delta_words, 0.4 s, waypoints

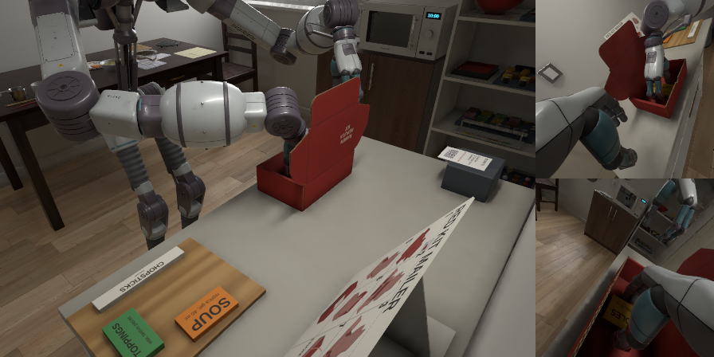R 82 540 861, 0 100 1, 66 0 75, 72, tips 21 11 153, 30 104 155, 5 104 154. L 217 409 1059, 1 100 1, -23 -1 97, 61, tips 21 -18 153, 30 -99 154, 6 -99 154. Base. Camera 565, -1 54 84, 100 2 0

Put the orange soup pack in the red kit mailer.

R left 10 up 85 near 11 close 1t500500500i500500500m500499500 L right 0 open 1t500500500i500500500m500500500
